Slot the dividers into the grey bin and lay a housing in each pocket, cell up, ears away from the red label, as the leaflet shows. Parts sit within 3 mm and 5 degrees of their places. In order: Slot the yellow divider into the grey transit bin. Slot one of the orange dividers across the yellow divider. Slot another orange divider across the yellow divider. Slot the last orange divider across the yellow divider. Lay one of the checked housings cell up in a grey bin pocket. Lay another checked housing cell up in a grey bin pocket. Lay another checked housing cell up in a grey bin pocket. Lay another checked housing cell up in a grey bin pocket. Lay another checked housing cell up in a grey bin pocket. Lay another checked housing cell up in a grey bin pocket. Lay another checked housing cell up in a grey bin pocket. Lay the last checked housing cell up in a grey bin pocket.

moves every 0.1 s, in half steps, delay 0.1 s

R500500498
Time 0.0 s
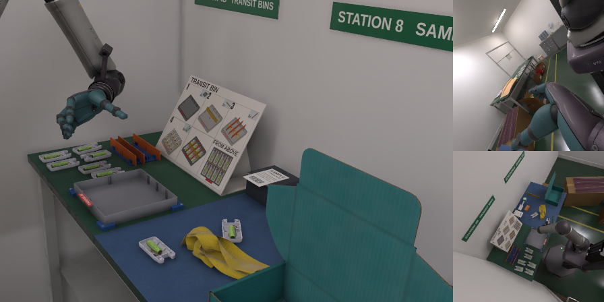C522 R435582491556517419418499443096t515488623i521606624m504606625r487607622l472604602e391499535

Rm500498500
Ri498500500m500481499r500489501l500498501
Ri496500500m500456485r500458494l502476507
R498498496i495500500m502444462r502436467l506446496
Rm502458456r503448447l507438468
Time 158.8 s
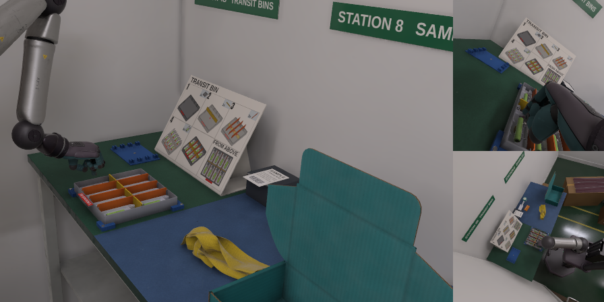C522 R412646565521594526578467554000t521544580i517548625m506543574r490540566l477539560e387527565

R575406448494510502500
R593410437492514504500
R600416432492516504500
R600424430492516504500
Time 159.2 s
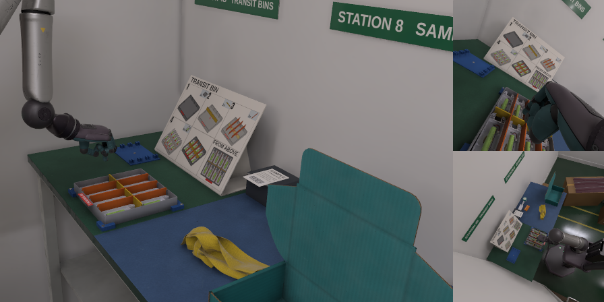C522 R424631558521595522581470550000t521544580i517548625m506543574r490540566l477539560e388508551

R594430432492514502500
R581442441494510502500
R565452452494508500500
R542470470
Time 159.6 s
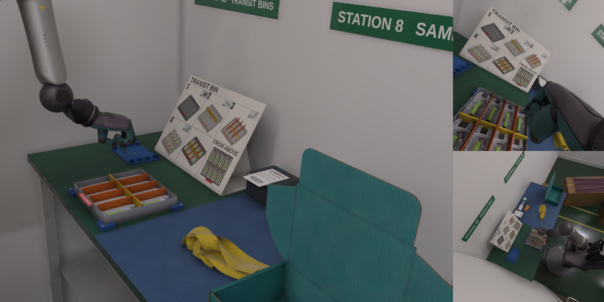C522 R438621547521596517585474545000t521544580i517548625m506543574r490540566l477539560e387495534

hold
hold
hold
hold
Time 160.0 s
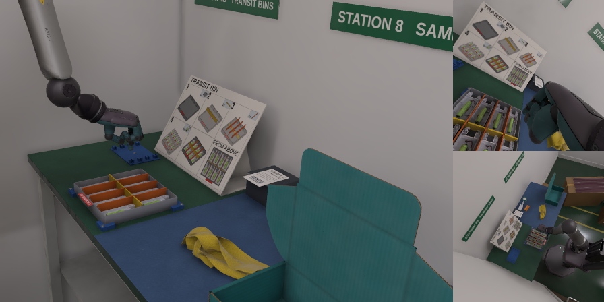C522 R442618545521597515586474544000t521544580i517548625m506543574r490540566l477539560e386492529

R498498496
Rt500500508i499509502m500500504r500500501
Rt498492530i499528505m499503521r500498513l501498505
Rt495467543i502546503m498525543r498511539l501501526
Rt495449534i504543499m498549544r497547554l497525546
Rt496454515i505528496m499558528r497565541l493555540
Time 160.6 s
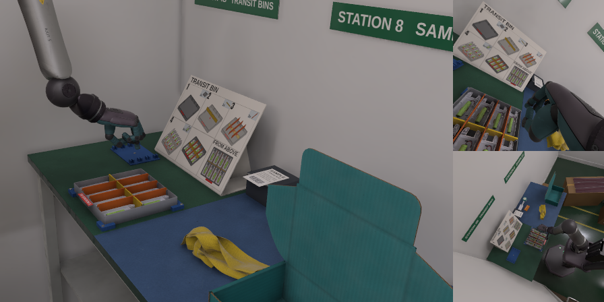C522 R442618545521597515586474544008t519537609i516574629m505547597r490538582l479536568e386492529

Rt498471501i503517496m500535511r499549517l492558519
Rt499488498m500519501r501523500l498539499
Rm500507500r501511498l501518494
Rm500505499
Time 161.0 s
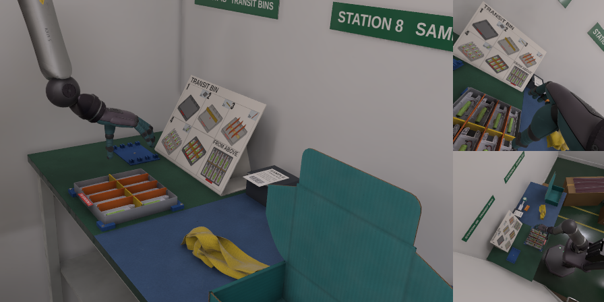C522 R442618545521597515586474544096t515489623i521603625m504601626r487599623l471595607e386492529

R500496498r500505499l501505498
R498484498504500496500
R498470498505500490500l500502499
R496454496509502481500
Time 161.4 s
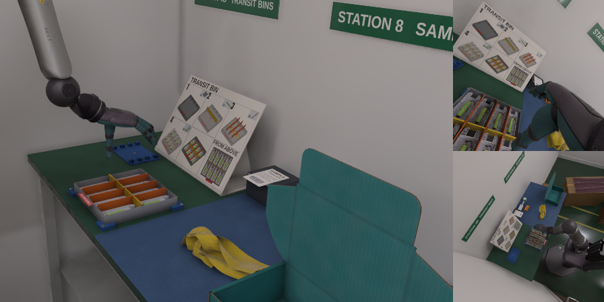C522 R442618545521596516586474544096t515488623i521606624m504606625r488607622l472603603e386491529

R496446496511502475500
R494444496511502475500e468486494
R496448496509502477500
R498456496507500482500
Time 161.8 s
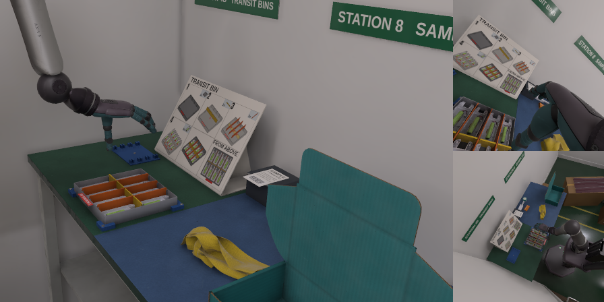C522 R442610545532592520582462542096t515488623i521606624m504606625r488607622l472604602e381489527

R498466498505500488500
R498478496504500492500
hold
hold
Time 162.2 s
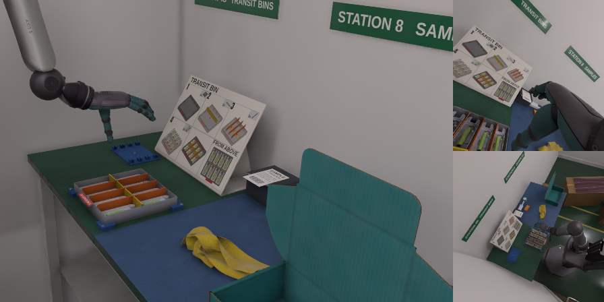C522 R442604545540589523579454540096t515488623i521606624m504606625r488607622l472604602e378487525

hold
hold
hold
hold
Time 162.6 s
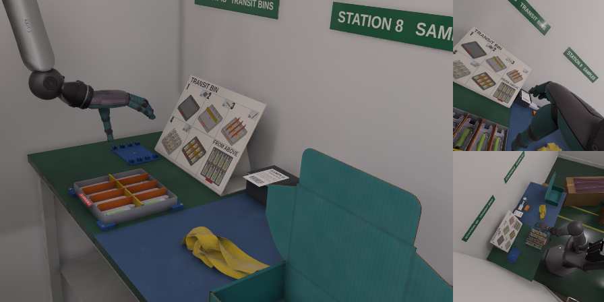C522 R442603545541588523579453540096t515488623i521606624m504606625r488607622l472604602e378487525

hold
hold
hold
hold
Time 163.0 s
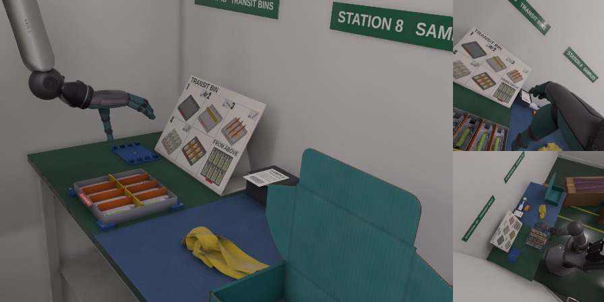C522 R442603545541588523579453540096t515488623i521606624m504606625r488607622l472604602e378487525

done
